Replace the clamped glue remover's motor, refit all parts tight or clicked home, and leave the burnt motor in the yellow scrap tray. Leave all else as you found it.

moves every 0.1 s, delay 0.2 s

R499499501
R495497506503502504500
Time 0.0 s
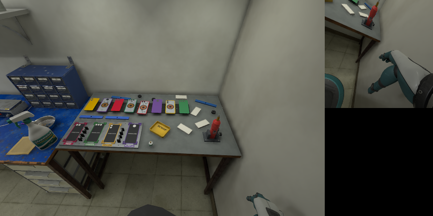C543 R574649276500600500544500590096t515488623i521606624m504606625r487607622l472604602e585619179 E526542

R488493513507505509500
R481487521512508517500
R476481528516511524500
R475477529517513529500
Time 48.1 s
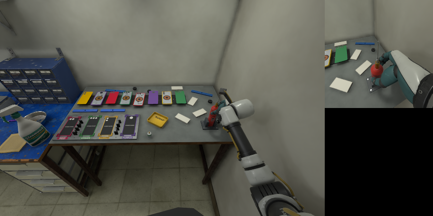C544 R575639392458584535564500577044t516516625i523575625m507576625r490542556l478542551e578623278 E487542

R495499498499552500500r500500502l500500503
R494499499499551500500r500500502l500500502
R493499500499548499500t500501500r500500502l500500502
R494498500499542499500i500496500m500495500r500500503
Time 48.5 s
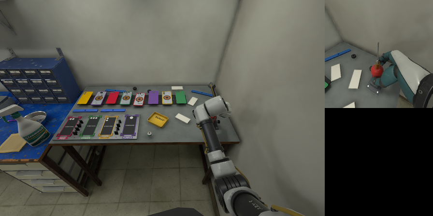C544 R575639392488584553598501521044t515517625i523576625m507576625r490540562l479539557e553627287 E487542

R496497500500533499500
R497497499500522500500i500496500m500495500
R498498498500511500500t500503499i500501500m500499499
R499498498500499500500t501512498i500497499m499496498r500500499l501500499
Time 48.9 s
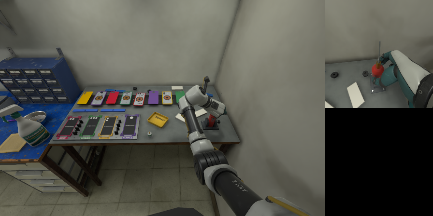C544 R575639391525584548588500453040t515517625i523573625m507573626r490540565l478539559e539615302 E487542

R500498498500488500500t501520496i499493499m499492497r500500497l501500497
R502498498500476500500t502525494i499489498m499488496
R503498498500464500500r500500497
R504499498500456500500t501525493i499489497m500486496r500500497l501500498
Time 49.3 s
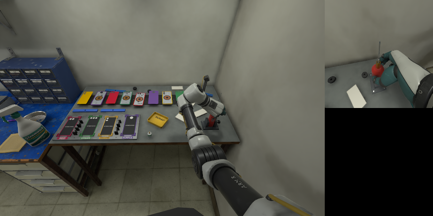C544 R574639391528584547586500448036t516521624i523571625m506572625r490540565l479539559e539614302 E487542

R505499498500451500500l501500498
R505498499501449500500i499490498m500488497r500500497l500500498
R504498500501450500500t500526493l500500498
R503498501501452500500t499526493r500501497l500500498
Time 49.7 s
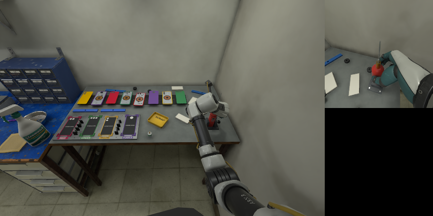C544 R575639392495584554600501508033t517521624i523569624m506570624r490540561l479539555e552626288 E487542

R502498501500455500500t499525493i499492498m500490497l500501498
R502498501500459500500t498522494i499493498m500491497r500501498
R501498501500462500500t498519496i499494499m500492498l500501499
R501498501500469501500t498518496r500501499l500501499
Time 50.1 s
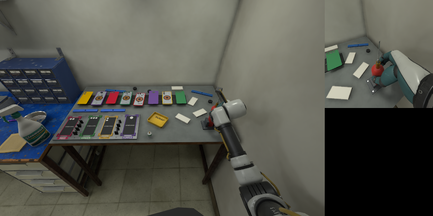C544 R575639392462584539572500569033t517521624i524569625m506570625r490541558l479540553e577624278 E487542

R501498501501476501500t499512497i499496499m500494498
R500498500501486500500t500503500i500499500m500498500r500500501l500499500
R500498499500496500500t501498500i500501500m500501500r500499501l500499501
R500498498500508500500t500497500i500503500m500503500
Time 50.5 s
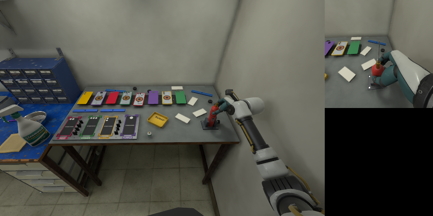C544 R574639392448584518534500594034t516521624i523570625m506571625r490542557l478541551e589615280 E487542

R499498497500519500500t500497500i500503500m500504500
R498499496500529500500m500503500
R497498497500536500500r500500501l501500501
R496498497500540500500t499500500i500501500r500500503l501499504
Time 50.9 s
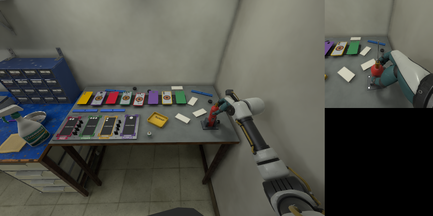C544 R574639392450584520538500593039t517518625i524572625m506573625r490541558l478540552e588617278 E487542

R495498498500543500500i500502500l500499503
R496499498499546500500
R495499498499550500500t499501500r500500502l500500502
R494499499500551500500
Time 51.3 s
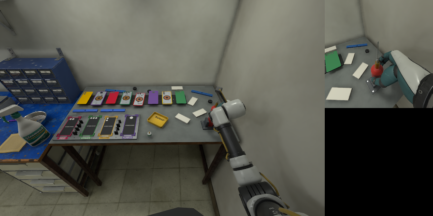C544 R575639392470584545584501555043t516517625i524575625m506575625r490541560l479539555e570626279 E487542

R494498499500549499500r500500502
R494498500499547499500t500506500i500495500m500495500r500500504l501500503
R495497500499538499500
R496497500500529499500t500501500i500495500m500495500
